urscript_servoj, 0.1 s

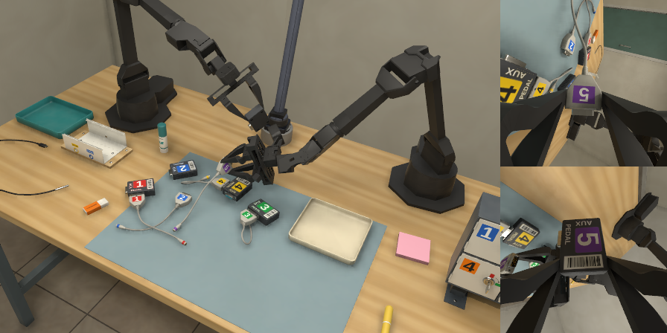R joints 68 -2 108 -159 -32 -163, 201 -14 206, 8 71 -70, -62 58 52, 49. L joints 55 24 111 130 34 137, 310 -39 100, 13 -93 -33, 24 -29 93, 39. Camera 1156 304 828, -74 -25 -62, -35 94 4
servoj([1.1885, -0.0417, 1.8782, -2.7711, -0.5657, -2.8369]) # right
rq_move(66) # right
servoj([0.9607, 0.4115, 1.9332, 2.2637, 0.5860, 2.3914]) # left
rq_move(105) # left

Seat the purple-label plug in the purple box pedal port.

rq_move(104) # right
servoj([0.9591, 0.4114, 1.9572, 2.2073, 0.7112, 2.5135]) # left
rq_move(143) # left
